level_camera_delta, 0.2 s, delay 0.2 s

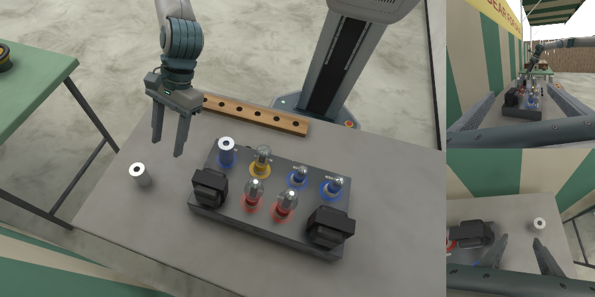R -152 538 348, -25 90 -36, -82 0 58, 62. L 509 447 179, -99 7 12, 12 -11 99, 128. Base. Camera 701, -2 85 53, 100 2 0

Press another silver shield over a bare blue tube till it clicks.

R425548495499505501500 L500500500 B500500500
